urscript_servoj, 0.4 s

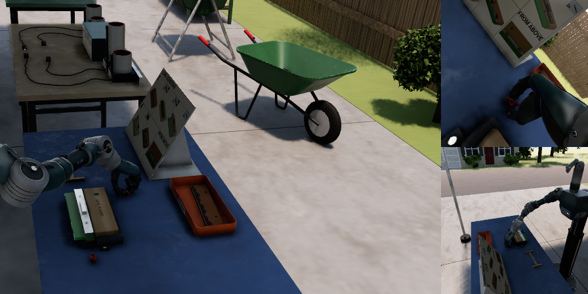R joints 49 34 -69 89 36 -52 34, 603 -54 19, 4 1 -100, 92 40 4, 29, tips 15 25 124, 24 68 126, 7 69 125, -10 40 66, -22 39 60. Torso joints 781. Base. Camera 266 -1697 999, 34 84 -43, 94 -33 8
servoj([0.8579, 0.6003, -1.1967, 1.5585, 0.6301, -0.9005, 0.5969])
rq_move(179)
set_thumb([0.015, 0.025, 0.124])
set_index([0.024, 0.068, 0.126])
set_middle([0.007, 0.069, 0.125])
set_ring([-0.010, 0.040, 0.066])
set_little([-0.022, 0.039, 0.060])
set_torso([0.781])
set_base([0.000, 0.000, 0.0000])

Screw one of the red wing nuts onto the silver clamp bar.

servoj([0.8536, 0.5959, -1.1976, 1.5487, 0.6257, -0.8934, 0.5965])
rq_move(223)
set_thumb([0.015, 0.033, 0.125])
set_index([0.024, 0.058, 0.126])
set_middle([0.007, 0.059, 0.126])
set_little([-0.021, 0.039, 0.060])
set_base([0.000, 0.000, 0.0002])
